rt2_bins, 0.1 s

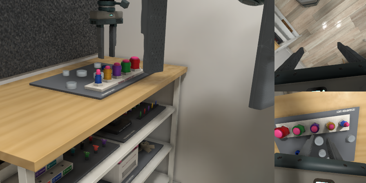R 305 -697 112, 0 0 -100, 99 16 0, 46. L 716 115 266, 0 0 -100, 0 100 0, 128. Base. Camera 951 310 341, -60 -74 -30, -79 62 3

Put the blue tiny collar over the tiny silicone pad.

0 118 110 125 128 128 121 164 128 128 128 128 128 128 0 128 128 128
